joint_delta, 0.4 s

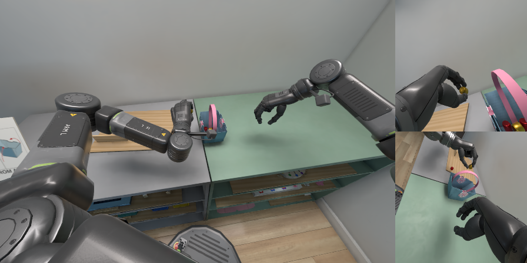R joints 88 23 -72 61 109 -80 -55, 570 -72 141, 0 0 -100, -2 100 0, 22, tips 15 28 125, 24 65 125, 6 65 125, -10 40 66, -21 39 60. L joints 89 50 -111 132 -13 -106 120, 505 236 154, 78 16 -60, -50 -40 -77, 14, tips 14 -32 124, 24 -60 126, 6 -61 125, -10 -43 56, -22 -42 51. Torso joints 279. Base. Head 22 44. Camera 95 31 509, 63 27 -73, 37 -93 -2

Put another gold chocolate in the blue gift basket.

R501501500503500500502499t500500500i500500500m500500500r500500500l499500499 L464378477382435513522486t502488496i498508497m500504498r500500500l501500501 T499 B500500500
